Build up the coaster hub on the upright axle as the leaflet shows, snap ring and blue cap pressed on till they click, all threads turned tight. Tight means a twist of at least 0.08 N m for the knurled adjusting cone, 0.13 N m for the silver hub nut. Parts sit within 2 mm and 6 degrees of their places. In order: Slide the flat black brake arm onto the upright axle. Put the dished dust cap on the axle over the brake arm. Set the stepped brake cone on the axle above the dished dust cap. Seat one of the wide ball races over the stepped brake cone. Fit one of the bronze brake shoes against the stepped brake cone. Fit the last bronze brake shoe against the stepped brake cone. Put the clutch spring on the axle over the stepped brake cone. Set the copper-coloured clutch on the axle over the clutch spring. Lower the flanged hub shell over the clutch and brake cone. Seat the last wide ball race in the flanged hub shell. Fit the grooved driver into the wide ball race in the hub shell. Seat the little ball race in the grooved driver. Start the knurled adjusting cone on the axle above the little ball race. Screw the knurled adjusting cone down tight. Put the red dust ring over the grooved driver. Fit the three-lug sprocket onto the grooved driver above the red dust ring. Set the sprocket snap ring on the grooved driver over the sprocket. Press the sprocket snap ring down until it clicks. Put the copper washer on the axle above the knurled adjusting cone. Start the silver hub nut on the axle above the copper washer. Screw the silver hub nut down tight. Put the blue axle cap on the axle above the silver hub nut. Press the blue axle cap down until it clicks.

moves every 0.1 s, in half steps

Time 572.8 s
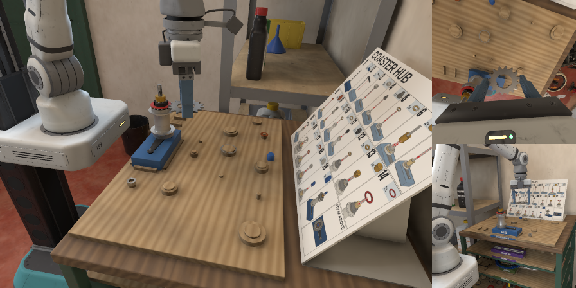C531 R487554373500600500516500401069e412463420

R441468584
R443472582
R448484574
R456498562502502501500
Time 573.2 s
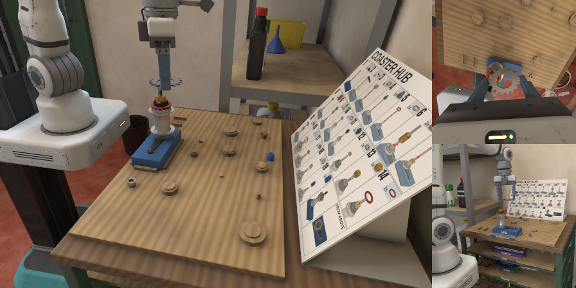C531 R474549391500600500516500401069e396459431

R474516540
R488534521
R495544507
R499546502
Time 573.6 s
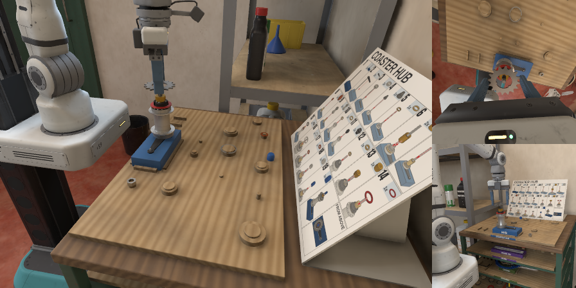C531 R470555397500600501515501401069e393459433

R500536500
R500522500
R500512500
R500506500
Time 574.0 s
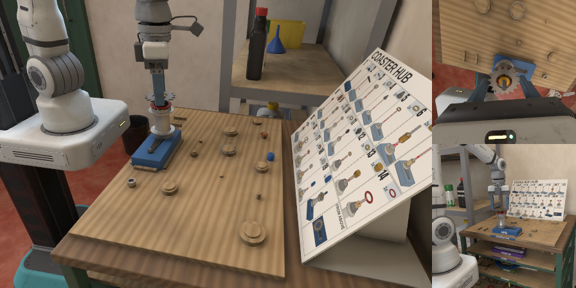C531 R470561397500600501515501401069e395459432

hold
R500500500
hold
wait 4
R500500500500498500500
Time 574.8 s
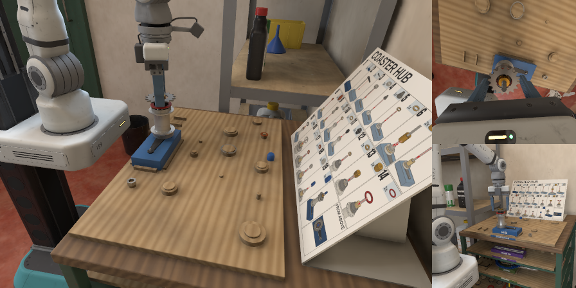C531 R470561397500600501515501401069e395459432

R500502500
R500504500500498500500
R500506500
R500508500
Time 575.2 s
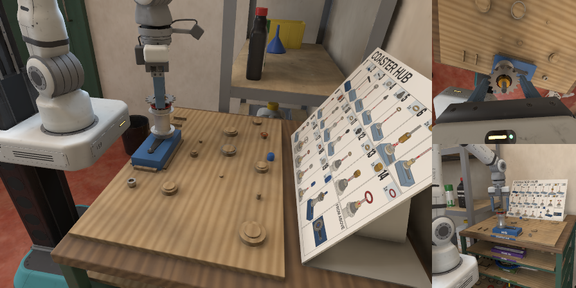C531 R470562397500600501516501401069e396459432

R500510500
R500510500
R500508500
R500506500
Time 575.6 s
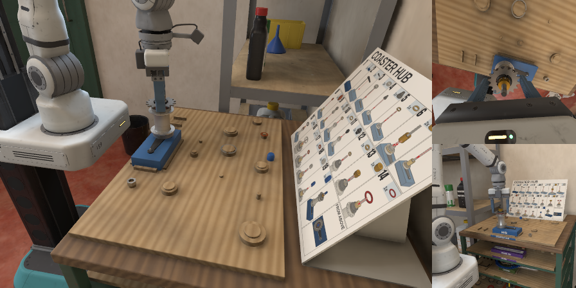C531 R470565397500600501516501401069e397459431

hold
hold
hold
hold
R500498500500500500510
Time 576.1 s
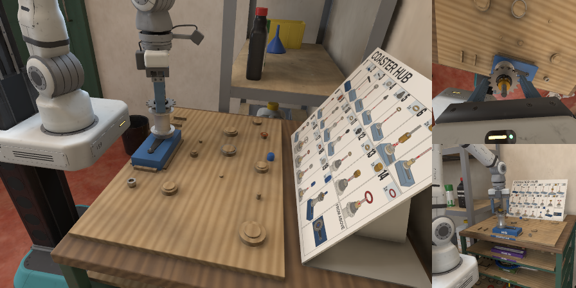C531 R470565397500600501516501401069e397459431

R500498500500500500508
hold
hold
R500494500
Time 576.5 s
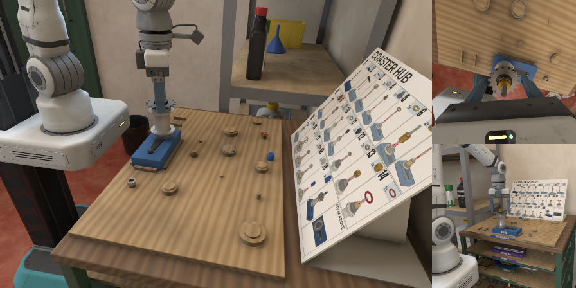C531 R470565397500600501516501401077e397459431

R500484500
R500472500
R503462500500498500500
R514468498500496500500
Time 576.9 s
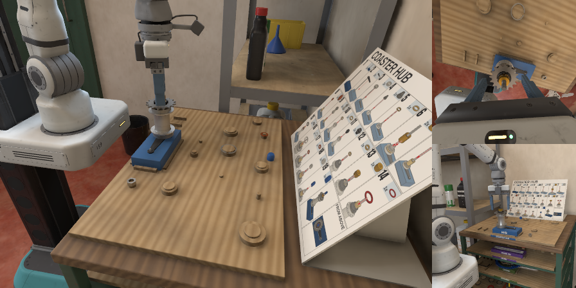C531 R470559397500600501517501401077e395459432

R536488494500492500500
R553508491500484500480
R563522490500474500500
R563528490500466500500
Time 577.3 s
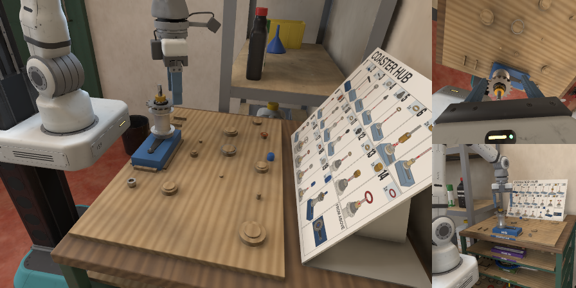C531 R481559395500600501529501404074e403460429

R563532490500464500500
R561536489500466500500
R561538489501466498500
R560540491501464498500
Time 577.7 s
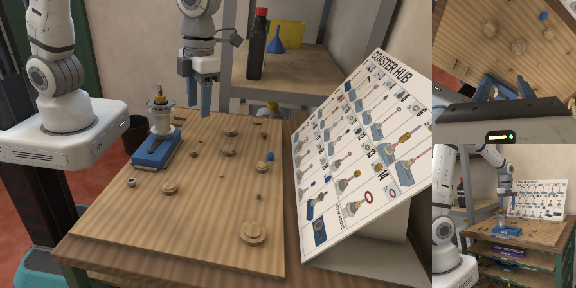C531 R494567393499600501553501415057e418464423

R558540490498464499500
R556542490498468499500
R553546491501472498500
R547544492501480498500
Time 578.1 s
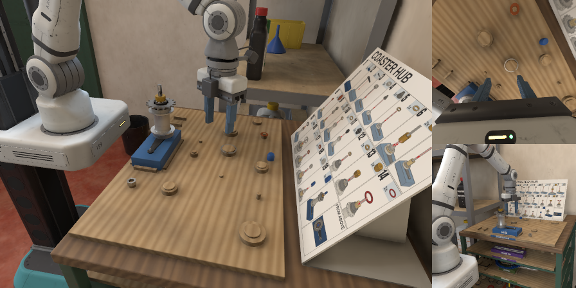C531 R507577391499600501572501431057e432470419

R535540495500490500500
R521532498
R510522497
R501514498
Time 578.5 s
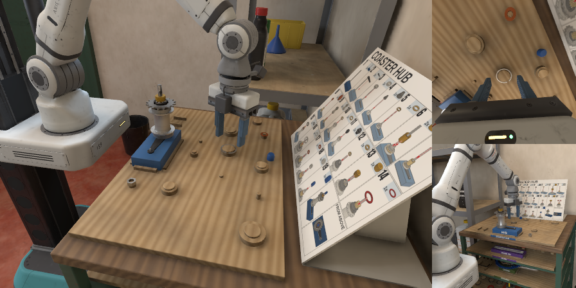C531 R512584390499600501575501434057e439474416

R497508500
hold
R500500500
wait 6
R500506500
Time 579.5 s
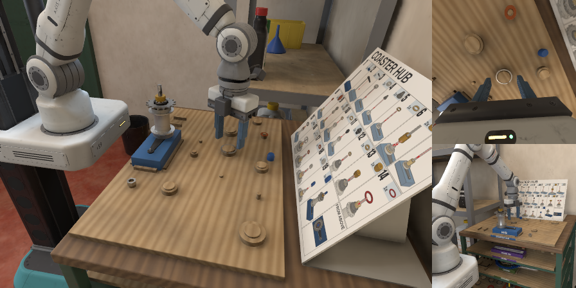C531 R512585390499600501575501434057e439475416

R500514500
R500520500
R500522500
R498518499
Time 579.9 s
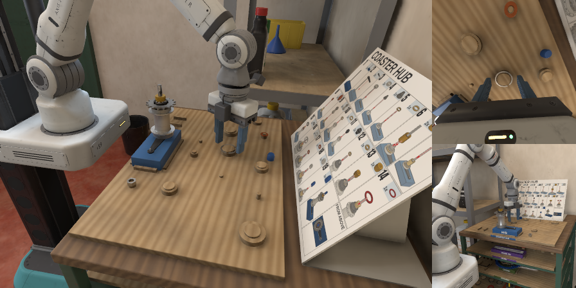C531 R512589390499600501575501434057e441476416

R500512500
R499506502
hold
hold
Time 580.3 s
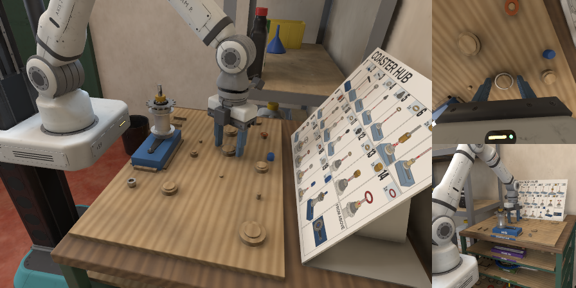C531 R512591390499600501575501434057e442476415

R500498500498498499480
hold
R500500500500500500500
hold
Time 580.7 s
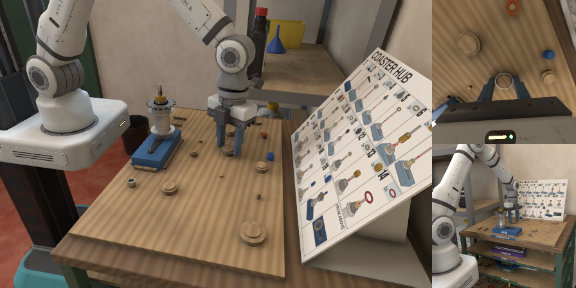C531 R512591390500600500576500435041e441476416

hold
hold
R498500499500500500495
hold
R500500500
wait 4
R500490500
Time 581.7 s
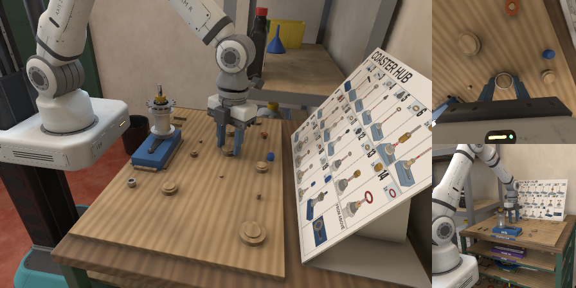C531 R512591390500600501576501435040e441476416

R497478500
R492462501500498500500
R483450503500494500500
R467434506500488500500
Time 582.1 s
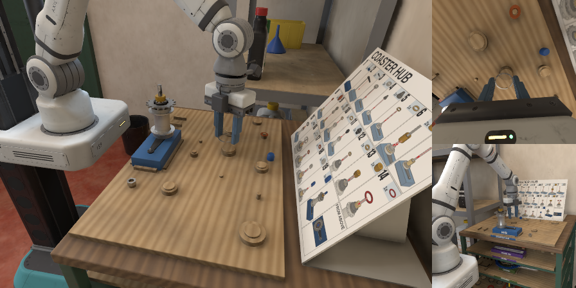C531 R509582391500600501578500437040e437473417

R451422507500480500500
R437416510500474500500
R430420512502472501500
R425422513502472501500
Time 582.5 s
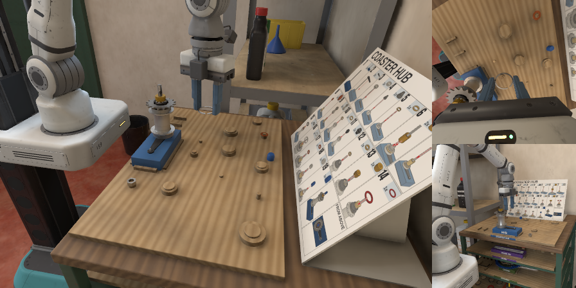C531 R496564393500600501588500453040e420465423

R420426513499474502500
R419434514499476502500
R421442515502478501500
R428458513502484501500
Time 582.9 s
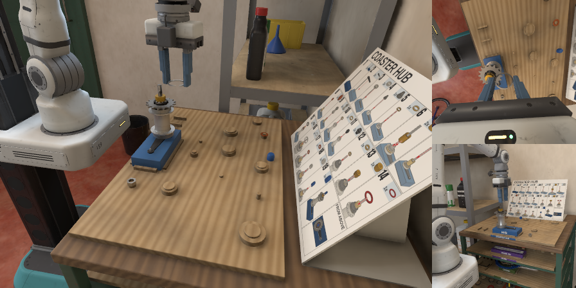C531 R478550396501600501595500469040e400460430

R437478510499490502500
R458508507
R478532504
R493546500
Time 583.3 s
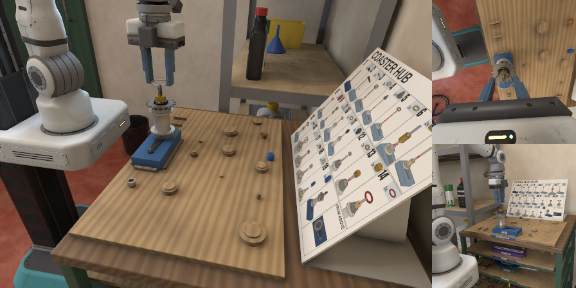C531 R470553397500600501596500472040e392459434

R498548499
R500538500
R500524500
R500512500
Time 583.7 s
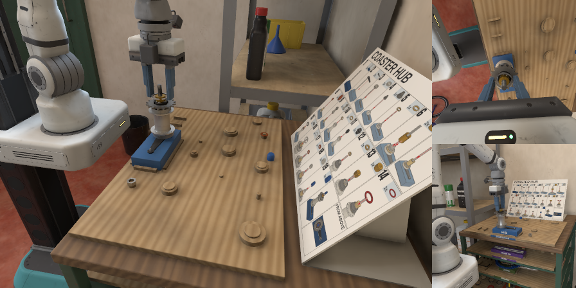C531 R470560397500600501596500472040e395459432

R503506500
hold
R500500500
hold
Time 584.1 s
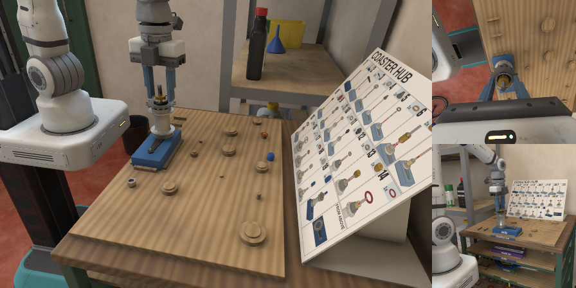C531 R470561397500600500596500472040e395459432

hold
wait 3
R500504500
R500508500503500500500
R500510500
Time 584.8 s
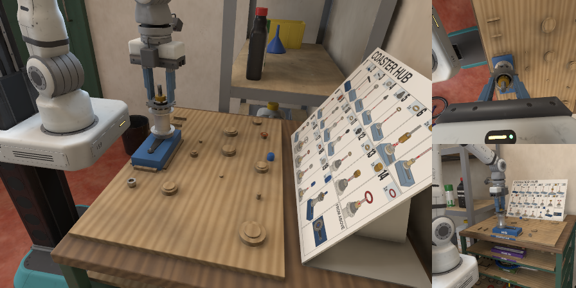C531 R470562397500600502596500472040e396459432

R500510500
hold
hold
R500502500500498500510
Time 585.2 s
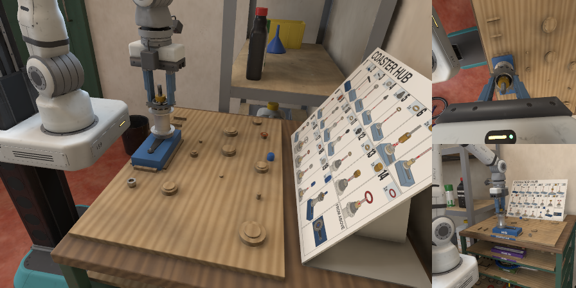C531 R470563397500600502596500472040e396459431

R500502500500498500507
hold
hold
R500498500
